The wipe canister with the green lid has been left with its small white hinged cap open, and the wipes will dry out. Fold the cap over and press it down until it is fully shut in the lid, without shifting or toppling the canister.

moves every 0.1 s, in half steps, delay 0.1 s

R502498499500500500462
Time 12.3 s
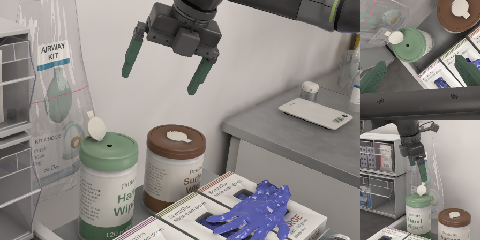C524 R498574454470593520594525523110e590516386

R500498500498508501500
R497496499494520505500
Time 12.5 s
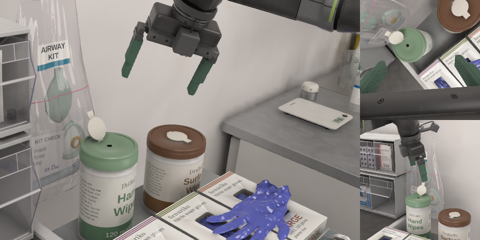C524 R498574454470593520594526521110e589516386

R493496499488536508500
R488496499483552511500
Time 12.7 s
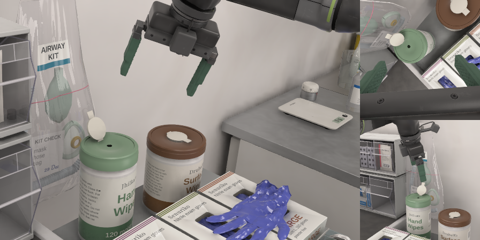C524 R497574454470593520595528512102e589516386

R485498501480564514500
R485500501480568514500
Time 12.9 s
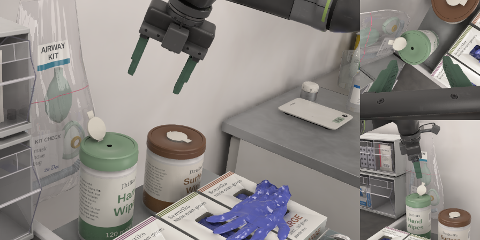C524 R495574454470593520593533484072e587517387

R485502501478570515500
R484506499478570515500
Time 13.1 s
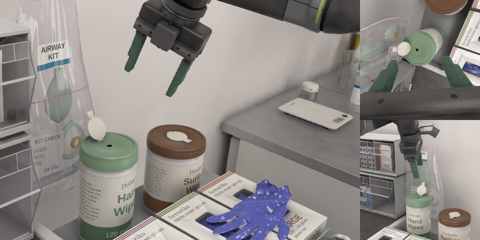C524 R494574454471593521587535465072e586517387

R485508501478570515500
R487510500478570515500
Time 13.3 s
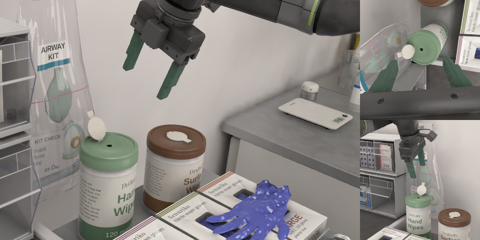C524 R492575454471593521572536441072e584518387

R487510500477572516500
R488512499477572516500
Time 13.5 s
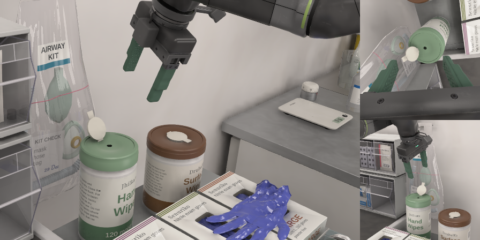C524 R490576454471593521552534422072e583519388

R489514501477570513500
R491514500478570515500
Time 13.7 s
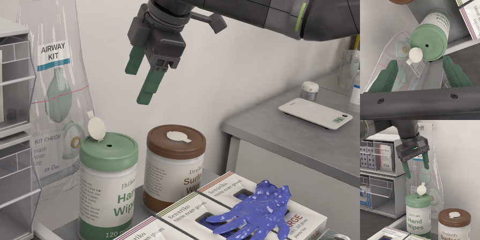C524 R489577455471594520528528408072e581520388

R490514498478570515500
R492514497478572515500
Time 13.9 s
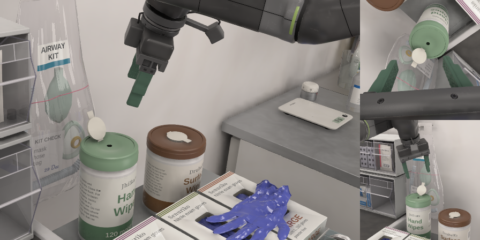C524 R487579455472594520495520402072e579521389

R491514500478568515500
R493512499480562514500
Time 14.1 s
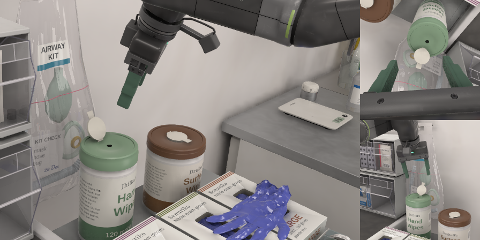C524 R486581455472594520475513404072e579522389

R496510500483550511500
R497506499488538508500
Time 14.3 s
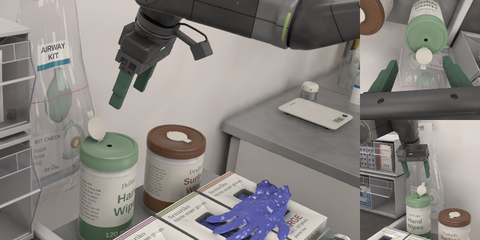C524 R485582455472594519452504413072e577523390

R500504500494522505500
hold
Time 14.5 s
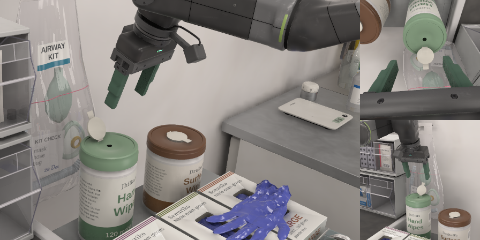C524 R484583455472594520443500418072e577523390

hold
R502498499500500500500
hold
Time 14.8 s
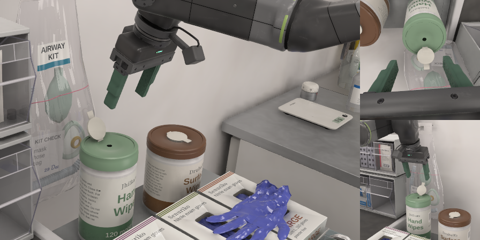C524 R485583455472594520443500418072e577523390

R499500498500500500460
R485502505501500502460
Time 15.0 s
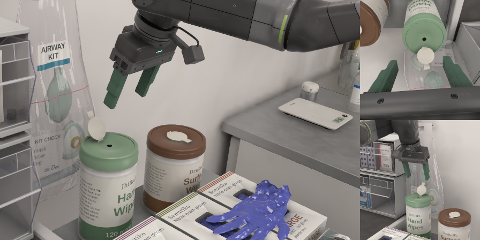C524 R484583455472594520443500418072e577523390

R468506516503500505460
R451512524505498506500
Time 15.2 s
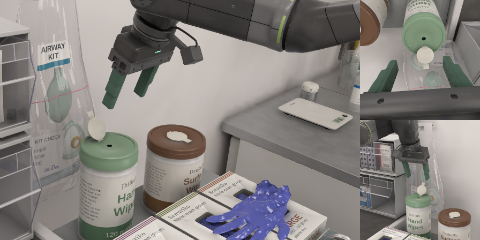C524 R482584456471594520443500418071e574525391

R446514526505498506460
R448516525503500505460
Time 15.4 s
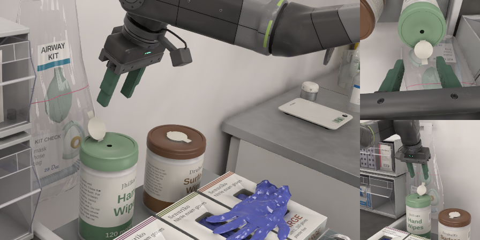C524 R476585459469593521444500417032e569529393

R456518524503500505500
R464518522
